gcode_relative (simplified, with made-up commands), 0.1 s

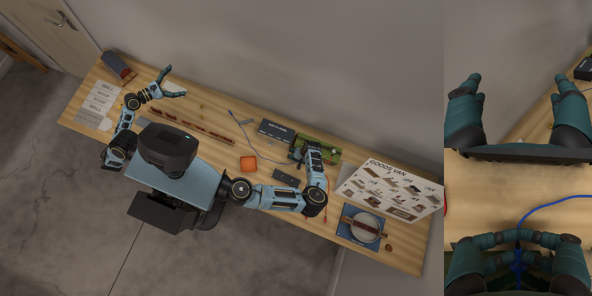R 404 -481 20, -2 0 -100, 0 100 0, 0, tips 19 -5 107, 19 6 109, -19 10 108, -19 -10 108. L 447 223 303, 80 -59 -7, -58 -74 -35, 112, tips 19 66 131, 19 -66 131, -19 -66 131, -19 66 131. Base. Camera -10 -197 1294, 23 9 -97, 38 -92 1

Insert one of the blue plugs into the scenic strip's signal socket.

T1 G91 G1 X2.6 Y0.1 Z0.1
T2 G91 G1 X-0.4 Y0.1 Z0.1
